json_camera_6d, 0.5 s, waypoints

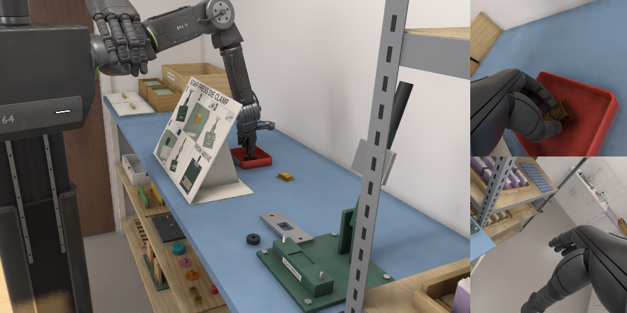R -165 -142 636, -1 93 36, 60 30 -75, 81, tips 13 -10 103, 18 89 104, 3 90 105, -11 90 102, -24 88 86. L 53 -7 1417, -1 93 37, -6 36 -93, 18, tips 10 -22 104, 18 -52 105, 3 -53 106, -8 -36 48, -18 -35 43. Base. Camera 532, 1 -93 -36
{"right": {"position": [-0.165, -0.142, 0.636], "rotation": [0.804, -0.208, 0.558, 0.595, 0.299, -0.746], "gripper": 0.081, "thumb": [0.013, -0.010, 0.103], "index": [0.018, 0.089, 0.104], "middle": [0.003, 0.090, 0.105], "ring": [-0.011, 0.090, 0.102], "little": [-0.024, 0.088, 0.086]}, "left": {"position": [0.053, -0.007, 1.417], "rotation": [0.998, 0.029, -0.058, -0.065, 0.365, -0.929], "gripper": 0.018, "thumb": [0.010, -0.022, 0.104], "index": [0.018, -0.052, 0.105], "middle": [0.003, -0.053, 0.106], "ring": [-0.008, -0.036, 0.048], "little": [-0.018, -0.035, 0.043]}, "base": [0.000, 0.000, 0.000]}

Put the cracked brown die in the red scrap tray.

{"right": {"position": [-0.166, -0.142, 0.636], "rotation": [0.804, -0.209, 0.557, 0.595, 0.299, -0.746], "gripper": 0.081, "thumb": [0.013, -0.010, 0.103], "index": [0.018, 0.089, 0.104], "middle": [0.003, 0.090, 0.105], "ring": [-0.011, 0.090, 0.102], "little": [-0.024, 0.088, 0.086]}, "left": {"position": [0.053, -0.004, 1.418], "rotation": [0.998, 0.028, -0.059, -0.065, 0.366, -0.928], "gripper": 0.003, "thumb": [0.014, -0.050, 0.093], "index": [0.018, -0.037, 0.099], "middle": [0.004, -0.038, 0.098], "ring": [-0.008, -0.035, 0.048], "little": [-0.018, -0.035, 0.043]}, "base": [0.000, 0.000, 0.000]}
